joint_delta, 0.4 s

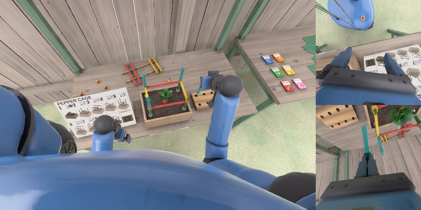R joints -8 7 132 6 -97 -6, 535 -129 1106, 64 19 -74, -28 96 0, 7. L joints 10 -35 143 0 -108 -10, 212 238 935, 0 0 -100, 0 100 0, 94. Torso joints 748. Base. Camera 91 12 1653, 43 9 -90, 19 -98 0

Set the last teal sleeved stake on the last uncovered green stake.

R448472511511513491493 L499499501500500501500 B500500500
